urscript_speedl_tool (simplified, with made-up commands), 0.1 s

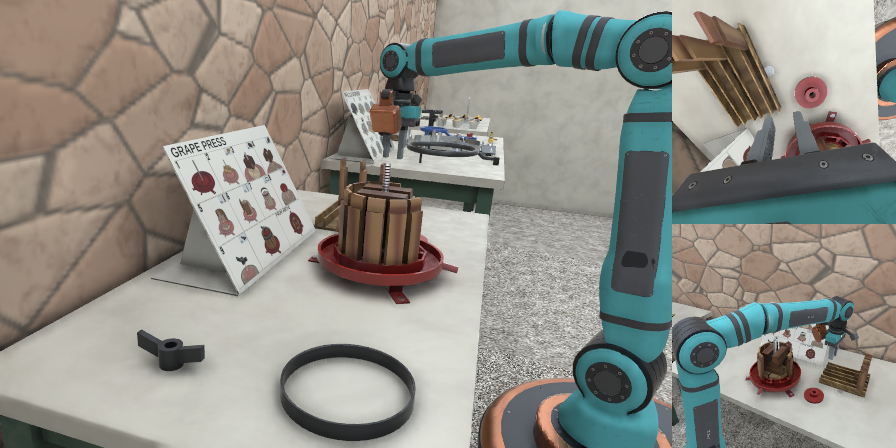R 158 205 1277, 0 100 -1, 90 0 -44, 27. Base. Camera 418, 2 30 95, 100 -5 0

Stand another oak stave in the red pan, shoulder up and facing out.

speedl(in_tool([0.239, -0.109, 0.031, 0.03, 0.00, -0.27]), a=5)
rq_move(193)
set_base([0.000, 0.000, 0.00])
